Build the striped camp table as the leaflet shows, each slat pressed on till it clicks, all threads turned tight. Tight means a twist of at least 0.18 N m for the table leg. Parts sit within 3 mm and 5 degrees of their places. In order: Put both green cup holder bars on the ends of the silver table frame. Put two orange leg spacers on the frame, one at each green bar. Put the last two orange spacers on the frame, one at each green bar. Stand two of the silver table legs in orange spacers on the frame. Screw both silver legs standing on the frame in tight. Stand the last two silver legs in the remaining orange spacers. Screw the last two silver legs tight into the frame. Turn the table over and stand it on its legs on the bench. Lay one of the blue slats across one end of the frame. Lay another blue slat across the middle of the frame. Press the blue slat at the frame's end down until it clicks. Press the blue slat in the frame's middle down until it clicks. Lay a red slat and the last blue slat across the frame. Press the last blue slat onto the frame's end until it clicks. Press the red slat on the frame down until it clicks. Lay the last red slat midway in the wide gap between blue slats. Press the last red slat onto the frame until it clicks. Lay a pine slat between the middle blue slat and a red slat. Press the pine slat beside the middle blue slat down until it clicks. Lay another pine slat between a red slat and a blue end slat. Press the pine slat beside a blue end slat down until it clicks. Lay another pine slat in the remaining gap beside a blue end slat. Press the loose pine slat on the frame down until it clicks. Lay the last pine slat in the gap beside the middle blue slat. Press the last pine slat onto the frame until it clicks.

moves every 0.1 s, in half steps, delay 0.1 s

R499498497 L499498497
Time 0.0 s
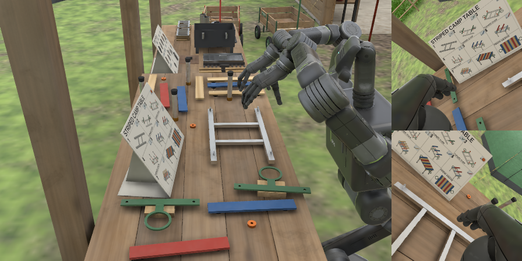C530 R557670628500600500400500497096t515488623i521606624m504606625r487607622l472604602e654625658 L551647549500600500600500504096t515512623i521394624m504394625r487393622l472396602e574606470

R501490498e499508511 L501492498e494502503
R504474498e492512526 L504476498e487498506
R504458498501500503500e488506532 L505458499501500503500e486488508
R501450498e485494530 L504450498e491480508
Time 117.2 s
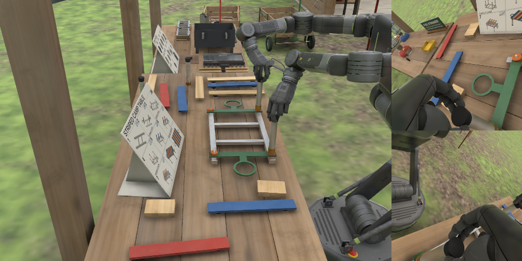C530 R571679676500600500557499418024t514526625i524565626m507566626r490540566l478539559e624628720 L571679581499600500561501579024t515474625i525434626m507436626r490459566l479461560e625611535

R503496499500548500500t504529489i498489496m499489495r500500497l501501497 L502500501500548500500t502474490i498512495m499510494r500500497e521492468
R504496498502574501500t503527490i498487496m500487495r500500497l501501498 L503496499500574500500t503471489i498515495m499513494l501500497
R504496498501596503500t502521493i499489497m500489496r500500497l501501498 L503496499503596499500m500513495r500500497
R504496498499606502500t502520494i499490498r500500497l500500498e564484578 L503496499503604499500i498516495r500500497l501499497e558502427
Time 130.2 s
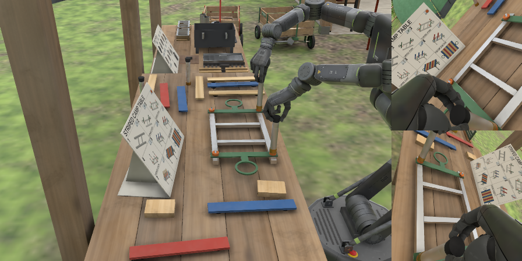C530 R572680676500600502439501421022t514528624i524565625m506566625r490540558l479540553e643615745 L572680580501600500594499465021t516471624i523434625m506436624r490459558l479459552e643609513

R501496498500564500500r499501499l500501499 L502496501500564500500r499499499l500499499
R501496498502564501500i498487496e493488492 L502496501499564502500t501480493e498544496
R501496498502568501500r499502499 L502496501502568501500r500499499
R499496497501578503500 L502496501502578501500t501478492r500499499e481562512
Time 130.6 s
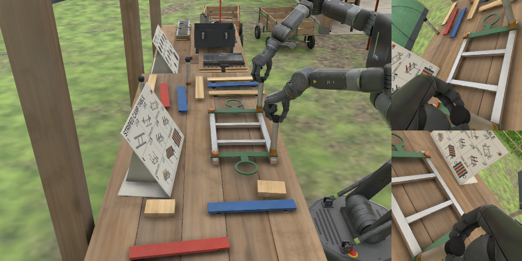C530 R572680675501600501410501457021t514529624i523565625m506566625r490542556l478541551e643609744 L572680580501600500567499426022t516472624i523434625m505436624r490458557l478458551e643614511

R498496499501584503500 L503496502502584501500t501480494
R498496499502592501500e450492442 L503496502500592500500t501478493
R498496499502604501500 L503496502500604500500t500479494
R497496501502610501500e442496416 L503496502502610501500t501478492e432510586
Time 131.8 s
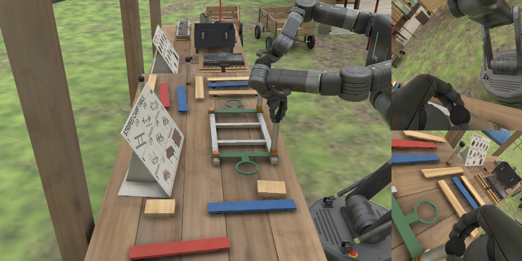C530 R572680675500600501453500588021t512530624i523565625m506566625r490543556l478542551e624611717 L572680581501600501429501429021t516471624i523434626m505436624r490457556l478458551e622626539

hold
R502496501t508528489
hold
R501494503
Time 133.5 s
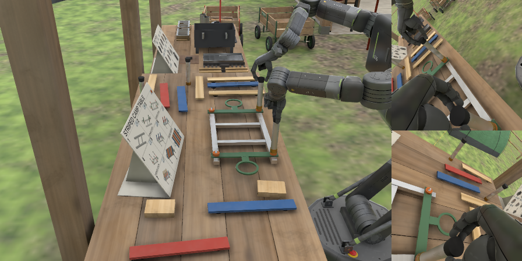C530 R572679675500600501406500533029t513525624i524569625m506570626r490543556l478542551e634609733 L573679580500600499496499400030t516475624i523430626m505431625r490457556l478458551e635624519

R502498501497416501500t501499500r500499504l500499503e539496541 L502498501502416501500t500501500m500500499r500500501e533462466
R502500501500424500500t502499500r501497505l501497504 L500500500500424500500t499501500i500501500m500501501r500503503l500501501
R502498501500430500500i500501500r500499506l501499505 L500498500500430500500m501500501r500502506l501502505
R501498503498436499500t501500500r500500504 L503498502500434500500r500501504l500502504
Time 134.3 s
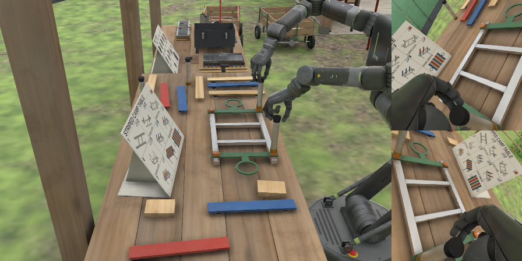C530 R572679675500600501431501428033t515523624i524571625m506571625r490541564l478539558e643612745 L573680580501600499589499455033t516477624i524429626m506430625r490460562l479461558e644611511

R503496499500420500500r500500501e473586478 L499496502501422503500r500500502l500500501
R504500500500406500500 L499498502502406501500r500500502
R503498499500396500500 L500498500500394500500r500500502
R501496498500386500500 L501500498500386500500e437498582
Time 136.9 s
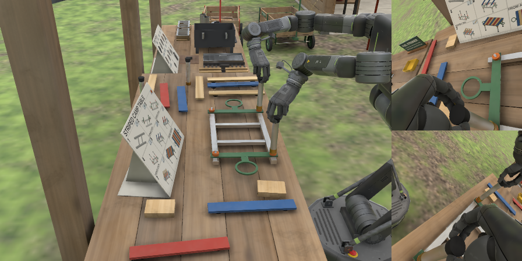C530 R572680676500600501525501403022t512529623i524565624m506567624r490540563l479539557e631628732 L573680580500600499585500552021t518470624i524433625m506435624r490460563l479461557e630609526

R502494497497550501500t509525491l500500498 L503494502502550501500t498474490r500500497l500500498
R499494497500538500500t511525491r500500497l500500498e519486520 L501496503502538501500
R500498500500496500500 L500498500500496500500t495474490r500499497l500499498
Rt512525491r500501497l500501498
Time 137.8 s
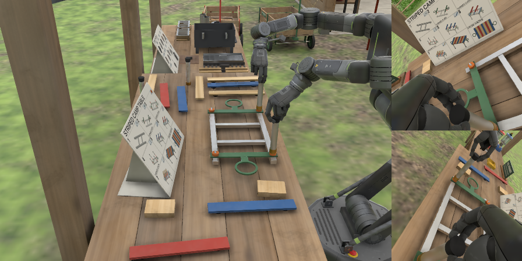C530 R572680676500600500490500401021t511529623i524564624m505566624r490541557l479541552e638628740 L572680580500600500598500520020t518470624i524434626m505436624r490459557l478459551e636610519

R503496499500512500500 L503496499500512500500
R503496499499516502500 L503496499500516500500
R503496499499516502500 L502496501500518500500t494474489r500499499
R503496499500512500500 L503496502500516500500
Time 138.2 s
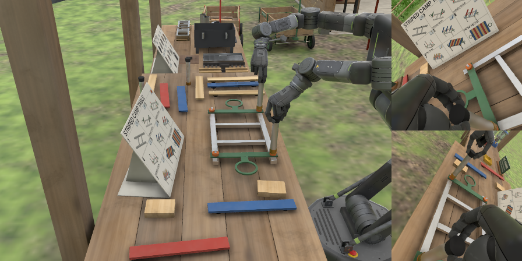C530 R572680676500600500483500401021t511529623i525564624m505566624r490542556l478541551e639627741 L573680580500600499599500513020t519470624i524433626m505436624r490458556l478459551e637610518

Rt513525491i497488496r500502500 L502496501502514501500t493474489r500499500
hold
hold
R502496501500496500500t511521493i497489497m500490496 L503496502500496500500t494478492i498515495m501509496
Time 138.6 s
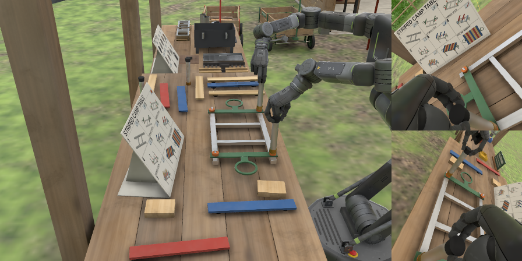C530 R572680676500600500479500402021t511529623i525564624m505566624r490543556l478541551e639627742 L572680580499600500600501504020t518470624i524433626m505436624r490457556l478459551e639610516

R502496501500490500500t505509498i499496499m500496499 L503496502500492500500t496491497i499506498m501504498
Rt499500500i500500499m500501500r500499500 L504496500500494500500t500501500i500499500m499500500
Rt499499500i500501500 L504494500t500501500m500499500
R503488499t500499500i500501500m500502500 L503486499500502500500t500501500i500499500m500499500
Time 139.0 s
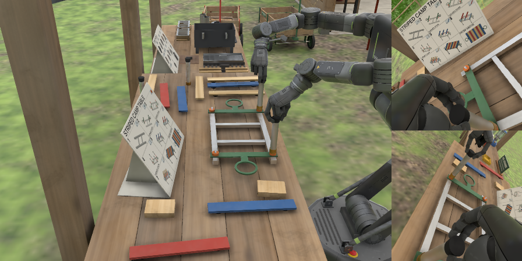C530 R572680676500600500484500401023t512528623i525565625m505566624r490543556l478541551e639628741 L573680580500600500600500509022t518471624i524432626m505435624r490457556l478459551e638610517

R503476499502504501500t500499500i500502500m500502500 L503476499500504500500t500502500i500498500m500498500
R503458499500508500500t501496500i500504500m500504500 L503458499500506500500t500504500i500496500m500496500e507478500
R503446499500508500500t503489500i500511500m500510500r500500503l501498502 L503444499500508500500t498511500i499491500m501489500r500500503l501502503e510472499
R503450499500506500500t503490501i499509501m501508501r500499504l500498505 L503450499500506500500t497510500r500502506l501502505e511476497
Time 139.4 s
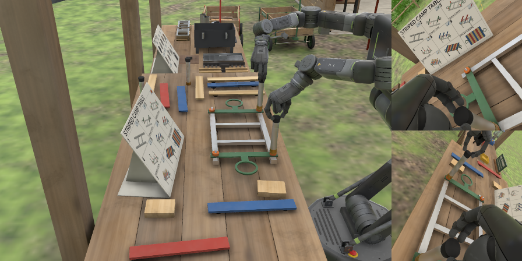C530 R572676676500600500481500402029t511525624i525568624m505569624r490543556l478541551e639626741 L573675580500600500600500506029t518474624i525429626m504431625r490457556l478459551e639608516

R503464499t503494501r500498507l500499504 L501464498i499496499m501494500r500501504l500501504
R502480501l500500503 L501482498m501499500r500502505l500501502
Rr500499505l500501503 Li500501500r500501504l500500502
Rr500500502 Lr500502503
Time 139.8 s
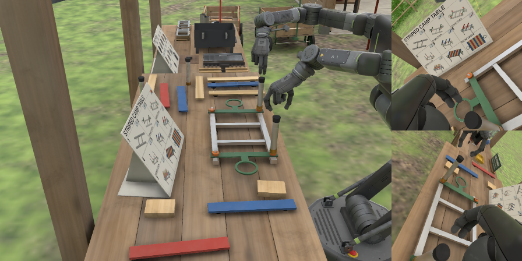C530 R572668676500600500478500402046t515516625i524577625m506577625r490540563l478540555e639623742 L573667580500600500600500504046t516484624i523422625m506422625r490459562l478461555e641604516

Rr500500502l500500502 Lr500500502
L503498499500502500500r500500502l500500502
hold
Rl501500501 L501498498500500500500
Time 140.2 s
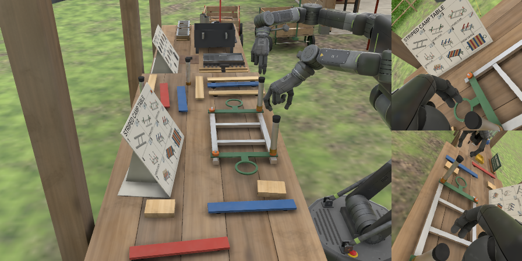C530 R572668676500600500478500402046t515516625i524577625m506577625r490540566l478540558e639623742 L573668580500600500600500503046t516484624i524423626m506422625r490460565l478461557e641604516

R503498499 Ll501500501
L502498501
Rl500499501
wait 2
B502499499
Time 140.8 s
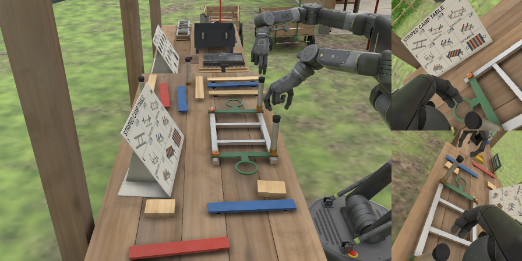C530 R573668676500600500478500402046t515516625i524577625m506577625r490540566l479539560e639623742 L573668580500600500600500503046t516484624i524423626m506422625r490460566l479461559e641604516

B507495495
R502498501 B514489490
B521484485
B528479480
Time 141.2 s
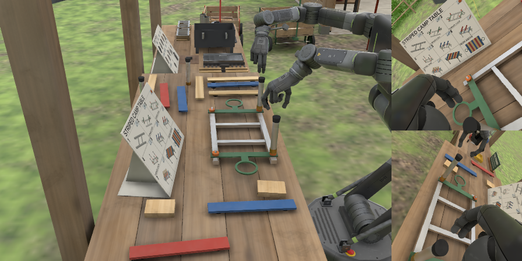C530 R571667679500600500477500403046t515516625i524577625m506577625r490540566l478539560e638623745 L570667583499600500600501502046t516484624i524423626m506422625r490460566l479461559e636604519

B534474475
B539469471
B543466469
B548462465
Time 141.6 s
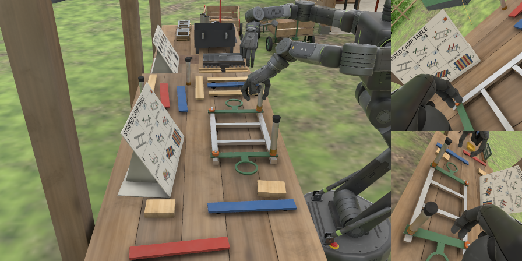C530 R560668700500600500470500405046t515516625i524577625m506577625r490540566l478539560e633623761 L552668605500600500600500494046t516484624i524423626m506422625r490460566l479461559e614604535

B550460463
B552459462
B553458461
B554457460
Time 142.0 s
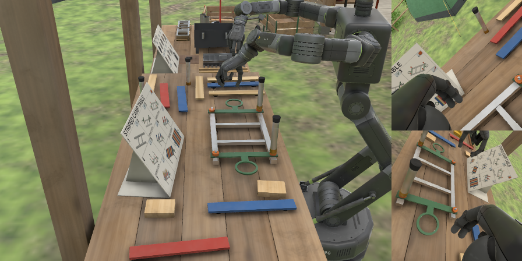C530 R548668733500600500459500409046t515516625i524577625m506577625r490540566l478539560e627623785 L529668640500600500599500483046t516484624i524423626m506422625r490460566l479461559e583604563

B553457461
B550460463
B548462465
B544466468
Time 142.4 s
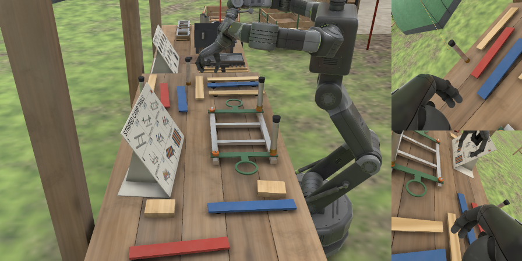C530 R539668771500600500449500414046t515516625i524577625m506577625r490540566l478539560e623623813 L509668680500600500596500471046t516484624i524423626m506422625r490460566l479461559e554604597

B540469471
B534474475
B528478479
B522483484
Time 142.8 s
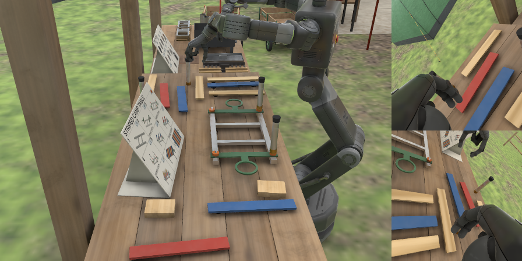C530 R535668799500600499441500419046t515516625i524577625m506577625r490540566l478539560e623622833 L497668712500600499593500463046t516484624i524423626m506422625r490460566l479461559e534604625

B515488489
B508494494
hold
hold
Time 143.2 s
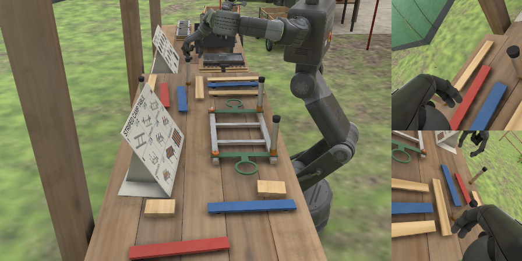C530 R535668811500600499438500422046t515516625i524577625m506577625r490540566l478539560e624622842 L493668725500600499591500460046t516484624i524423626m506422625r490460566l479461559e527604637

R493492484500504500500 L484492496 B500500500
R477490475500508500500 L461490500
R453494457500514500500 L428496500500498500500
R432502438500518500500 L402504494501494498500
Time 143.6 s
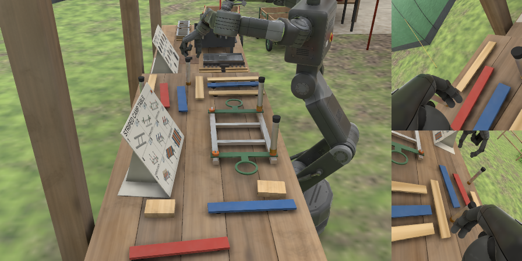C530 R533666808500600500436500423046t515516625i524577625m506577625r490540566l478539560e622622841 L490666724500600500591500460046t516484624i524423626m506422625r490460566l479461559e527604637

R417512427501522498500e423490461 L386514481501490498500e489516524
R409522429501524498500e418494451 L382526472500488500500e488520530
R404530434502524501500e415502442 L382530465500488500500e485528535
R400538438501524503500e412510431 L382532460502486501500e484530539
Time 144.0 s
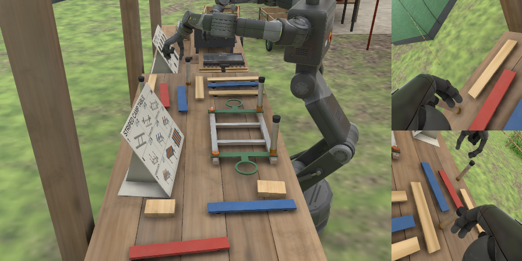C530 R515669794502600500425501434046t515516625i524577625m506577625r490540566l478539560e606621833 L466670721501600500594499465046t516484624i524423626m506422625r490460566l479461559e524608643

R401538443501522503500 L386530458501486503500
R411536447501518503500 L391530456500486504500
R428534449501514503500 L404530459500486504500
R444532457501508503500 L420532466501488503500
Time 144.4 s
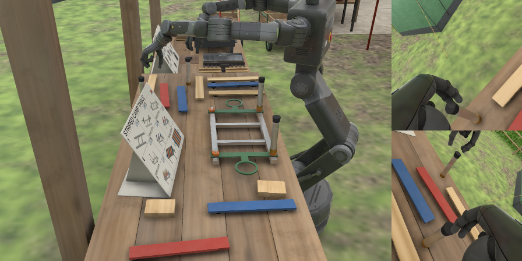C530 R494678781501600500415501447046t515516625i524577625m506577625r490540566l478539560e588624816 L440677712501600500597499475046t516484624i524423626m506422625r490460566l479461559e521616653

R468522472501504503500 L454524480501492503500
R489514487 L482516492499494502500
R500506496 L494506499
R503502499 L500504500
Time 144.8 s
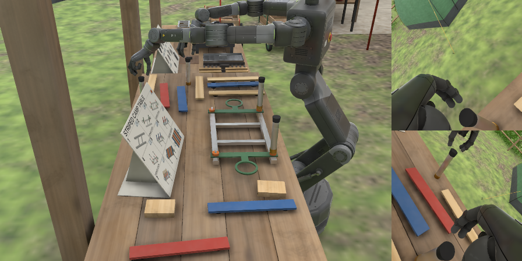C530 R485683774500600500413500450046t515516625i524577625m506577625r490540566l478539560e580628806 L428683707501600501598499482046t516484624i524423626m506422625r490460566l479461559e520623663

hold
L503498499
hold
hold
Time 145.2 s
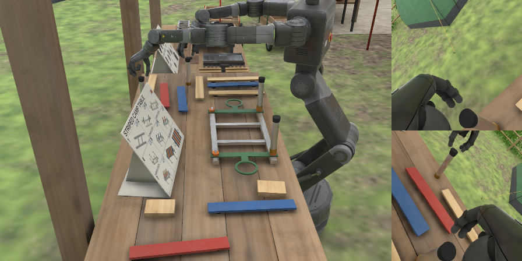C530 R485684774500600500413500450046t515516625i524577625m506577625r490540566l478539560e580628805 L427684707501600500598500482046t516484624i524423626m506422625r490460566l479461559e520624664

R504498500
hold
L505494503
R505498503 L507494504
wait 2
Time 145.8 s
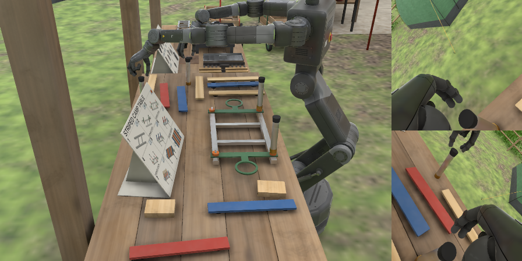C530 R485684774500600500413500450046t515516625i524577625m506577625r490540566l478539560e580628805 L427684707500600500598500482046t516484624i524423626m506422625r490460566l479461559e520624664

R503500502t500501500i500499500 L504498500i500501500
R502516504t500507500i500494500m500494500 L504514500t499494500i500507500m500506500
R504532505t500512500i500488500m500488500 L503530502499500502500t499489500i500512500m500511500
R503530502t500512500i500488500m500488500 L503530502t500489500i500513500m500512500
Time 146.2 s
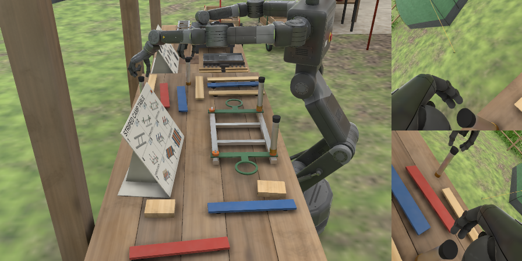C530 R485687775500600500413500450039t515520625i524574626m506574625r490540566l478539560e580629805 L428686707500600500598500482040t515481624i524427626m506426625r490460566l479461559e520625664

R503516502t500512500i500488500m500488500 L503518502t500490500i500512499m500512500
R504504500t500500499i499498500m500499500 Lt500499500i500502499m500501500
R504502500t501512496i499495498m500496498r500500499l501500499 Lt501490497i499505498m500502498r500500498l500500499
Rt503524491i498490496m499491495r500500497l501500497 Lt503478493i498509497m500506496r500500497l500500497
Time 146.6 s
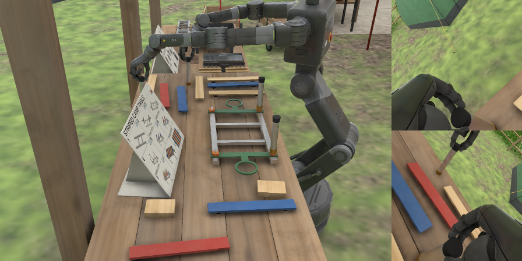C530 R485690775500600500413500450025t515525625i524565626m506565626r490540566l478539560e580632805 L427690708500600500598500482025t514475625i524435626m506435625r490460566l479461559e520628666

Rt504532488i498485495m499487494 Lt504471489i498515495m500512494
Rt503530489r500500497l501500497 Lt503473490r500500497l501500497
Ri497484494m500486494r500500497l501501497 L504498500t502480494i498514496m499510497r500500497
Lt502482494i497513496m499509497r500500497l501499498
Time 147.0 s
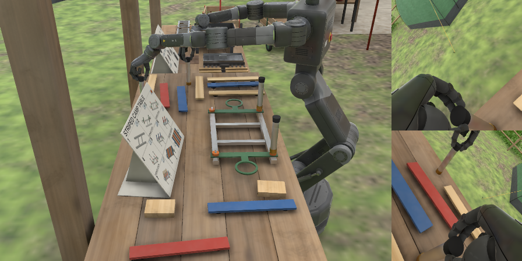C530 R485690775500600500413500450021t515528624i525565625m506565625r490540562l479539556e580632805 L427690708500600500598500482022t515472623i525435625m507435624r490460563l479461556e520628666

Rr500500497l500500498 Lr500500497l500499498
R503492502l500500498e497492498 L504492500t503480494l500500498
R503482502i498485495r500501497l500500498e498486499 L506482501r500499497l500500498
R502466501e500482500 L520466502
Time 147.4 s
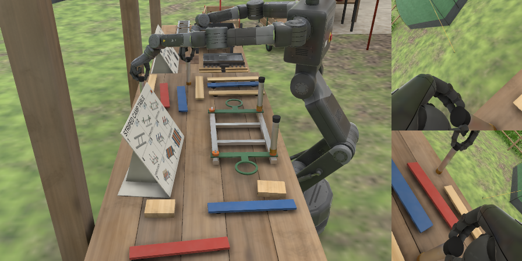C530 R485690775500600500413501450022t514528624i524564625m507565625r490540559l479540553e580631805 L427690708500600500598500482022t515473624i524436625m506436624r490460559l479460553e520628665

R504456500t504530488r500501498l500501498e499480502 L539454504
R507458500e499482502 L568456502501500498500m500508497r499499498l500499499e506448430
R504464500e501484498 L591462502502502497500t503475492i498515495m500510496e512448422
R504474500r499501499l500501499 L612474502t503473490i498516494m500512495l500499499e518458420
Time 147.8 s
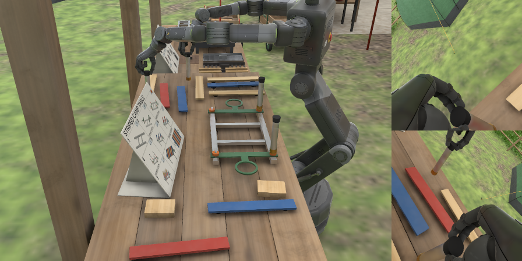C530 R485682775500600500413500450021t515528624i525565625m507565625r490541557l479541551e581627806 L438682708500600500598500482022t515473624i524436625m506436624r490459557l479459552e520619655

R502478501 L625478503502502497500t504471489i497517494r500498499e524464422
R503482502 L634482503l500499500
R503480502t504529489i497484495r500502499 L633478500498498499500
R503478502 L612478502499498502500
